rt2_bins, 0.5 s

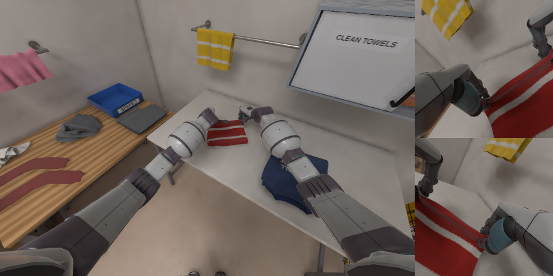R 908 -239 75, 28 6 -96, 93 21 28, 0, tips 22 43 153, 30 62 155, 7 61 154. L 882 -19 80, 29 1 -96, -96 -3 -29, 0, tips 23 -43 153, 31 -63 155, 7 -61 155. Base. Head 0 48. Camera 118 0 759, 67 0 -74, 0 -100 0

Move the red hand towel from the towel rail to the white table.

0 156 131 100 130 123 128 255 128 128 128 128 128 128 128 128 128 156 131 100 129 123 128 255 128 128 128 128 128 128 128 128 128 128 128 128 128 128
